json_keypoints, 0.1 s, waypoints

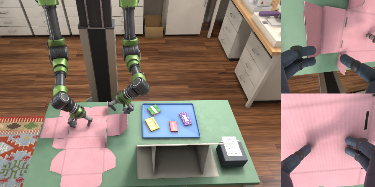R 539 -40 866, 1 -1 -100, 0 -100 1, 67, tips 0 -43 141, 12 41 142, -12 41 143. L 519 194 961, 1 -24 -97, 1 -97 24, 43, tips 0 30 129, 12 -30 130, -12 -29 130. Base. Camera 1308 271 1971, -68 4 -74, 4 100 1
{"right": {"points": [537.8, -39.2, 985.5, 539.2, 3.3, 865.2, 539.0, -83.3, 865.8], "thumb": [0.0, -42.7, 141.4], "index": [11.5, 41.0, 142.4], "middle": [-11.5, 41.0, 142.6]}, "left": {"points": [518.5, 222.9, 1077.6, 519.7, 164.0, 968.5, 519.1, 224.8, 953.6], "thumb": [0.0, 30.2, 129.1], "index": [11.5, -29.5, 130.2], "middle": [-11.5, -29.4, 130.2]}, "base": [0.0, 0.0, 0.000]}

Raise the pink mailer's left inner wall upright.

{"right": {"points": [536.0, -35.6, 972.9, 536.1, 8.1, 851.4, 535.8, -87.5, 854.6], "thumb": [0.0, -51.6, 142.6], "index": [11.5, 41.3, 142.8], "middle": [-11.5, 38.0, 142.8]}, "left": {"points": [539.6, 244.8, 1016.9, 540.6, 183.3, 909.2, 539.9, 243.6, 892.9], "thumb": [0.0, 30.4, 129.2], "index": [11.5, -29.7, 130.2], "middle": [-11.5, -29.7, 130.3]}, "base": [0.0, -0.2, -0.001]}
